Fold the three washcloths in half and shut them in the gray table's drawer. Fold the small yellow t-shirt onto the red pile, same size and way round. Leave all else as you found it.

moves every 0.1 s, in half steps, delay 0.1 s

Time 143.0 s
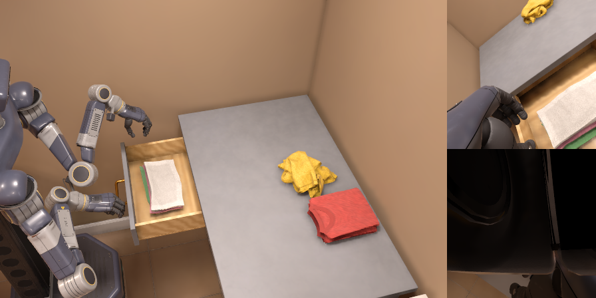C547 R398854496533594510590465527013t515534624i521561626m504562625r487560622l472562609e386827412 L417816568501600494403499478031t515476624i521430625m504430625r487429622l473427609e376809509

R511538503t500504500i500494500m500495500r500495500l501494500 L518488512
R518522505t500505500i500494500m500495500r500494500l501494500 L508492508
R525508508i500494500m500495500r500495500 L503496503
R531500508502500499500t500505500m500495500r500496500
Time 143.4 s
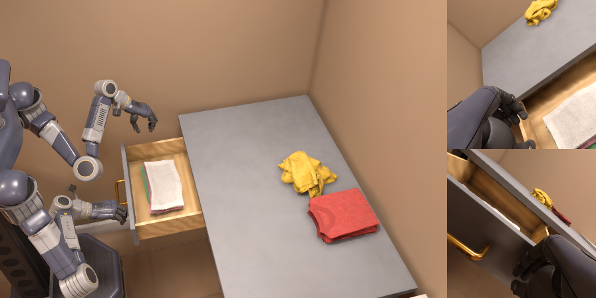C547 R401861497536593510589463526001t515539625i521554626m504555625r487554622l473555609e387826411 L421814570501600494403500478031t515476624i521430625m504430625r487429622l473427609e378807511

R540500508501500496500t500506498i500495498m500501500
R549504511500500494500t501513496i500492497m500502501
R555504512501500496500t500506498i500497499m500505502
R555504512501500496500t500506498
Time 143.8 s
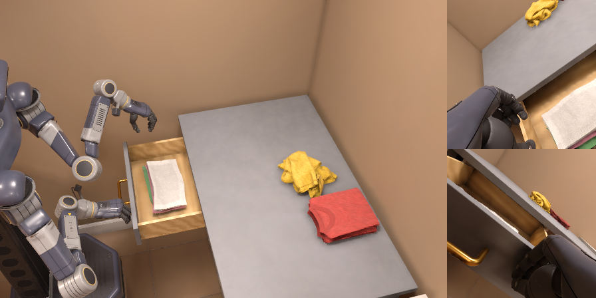C547 R408861499541591512587458526000t515541624i521551625m504545623r487551622l473553609e388825411 L421814570501600495403500478031t515476624i521430625m504430625r487429622l473427609e378807511

R555504512501500496500t500505499
R555502512501500496500
R555502512501500496500
R555502512501500496500t500505498
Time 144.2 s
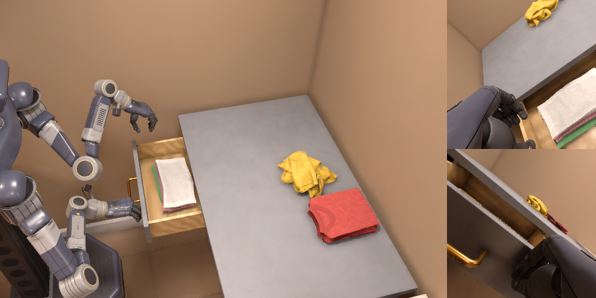C547 R418861501546588513585453524000t515540625i521551626m505545623r487551622l473553609e389825411 L421814570501600495403500478031t515476624i521430625m504430625r487429622l473427609e378807511

R555502512500498494500i500498499
R555500512500498494500e516490504
R553500512501500496500t500506499e516492506
R555500512501500496500t500507498i499497499
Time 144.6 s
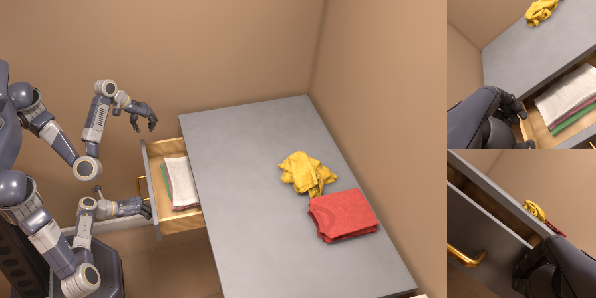C547 R428861503551585515581447524000t516540625i521551625m505544623r487551622l473553609e391824412 L421814570501600495403500478031t515476624i521430625m504430625r487429622l473427609e378807511

R555500512500500494500
R555500512500500494500t500506498i499498499
R555498512501500496500
R555498512503500495500
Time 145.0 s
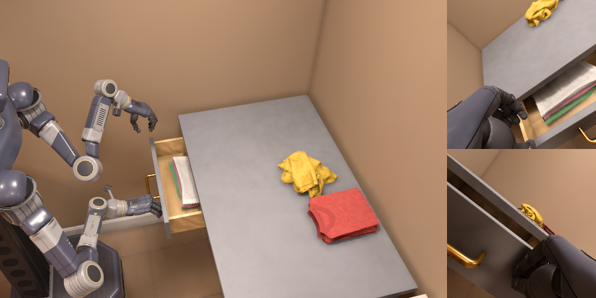C547 R439861506556581516578442523000t516540625i521551625m505544623r487550622l473553609e392824414 L421814570501600495403500478031t515476624i521430625m504430625r487429622l473427609e378807511

R555498512502500493500i500497499
R555498512500500494500e518490512
R555496512500498494500m499506502e520488513
R555496512500498494500e518490512
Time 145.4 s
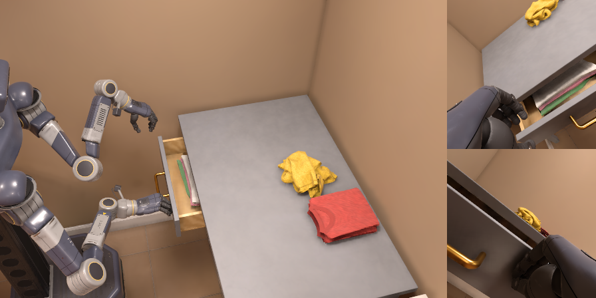C547 R447862508560578518575437522000t516540625i521551625m505544623r488549621l473553609e394823416 L421814570501600495403500478031t515476624i521430625m504430625r487429622l473427609e378807511

R555496512502500493500e516494514
R555496510502500493500e517494516
R555496510502500493500e517492516
R557496509502500493500t500506498
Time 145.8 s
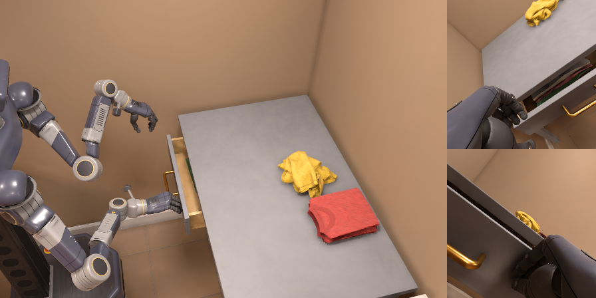C547 R458862511564574519571433521000t516540625i521550625m504543621r488547620l473553609e397823420 L421814570501600495403500478031t515476624i521430625m504430625r487429622l473427609e378807511

R557496511502500491500
R552496508
R535496505501500496500
hold
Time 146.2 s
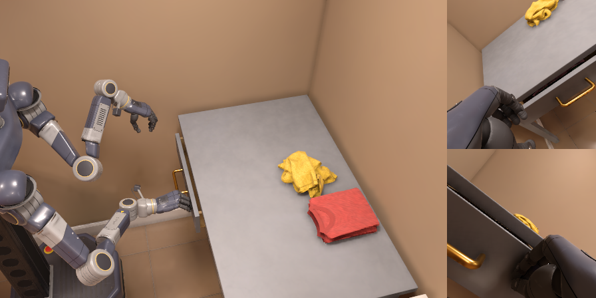C547 R466862513567571520569430520000t515539625i521549625m504543621r488547620l473553609e399822423 L421814570501600495403500478031t515476624i521430625m504430625r487429622l473427609e378807511

Rt500506498
hold
hold
R523494502i501500500
R535494505m499508504
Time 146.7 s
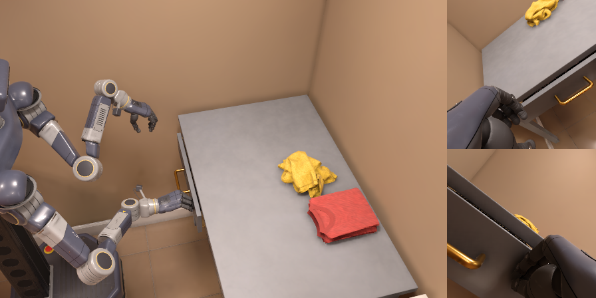C547 R466862513568571520568429520000t515539625i521549625m505543621r488547620l473553609e399822423 L421814570501600495403500478031t515476624i521430625m504430625r487429622l473427609e378807511

R541496505
R539494506t500506498
R532494503
R528494503e515488508
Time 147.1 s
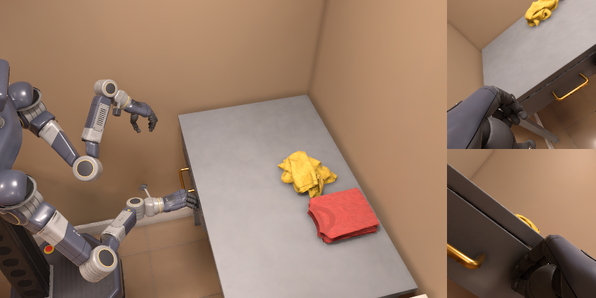C547 R472862515568571520568429520000t515539625i522549625m505543621r488547620l473553609e401821426 L421814570501600495403500478031t515476624i521430625m504430625r487429622l473427609e378807511

R525494501i500501501e515488508
R523494502
R525496501t500506498
R523496500498500501500t500506498
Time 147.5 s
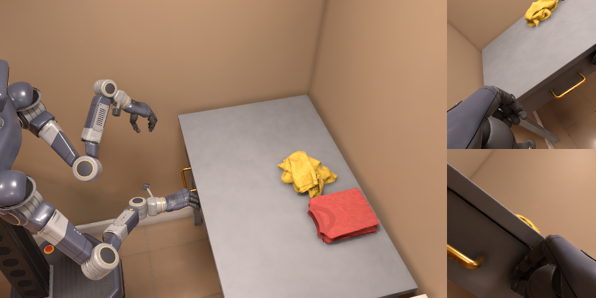C547 R473862515568570521567429519000t515538625i521547625m505542622r488547620l473553609e402821427 L421814569501600495403500478031t515476624i521430625m504430625r487429622l473427609e378807511

R523496500t500506498i500504501
hold
hold
R500492494i501504501
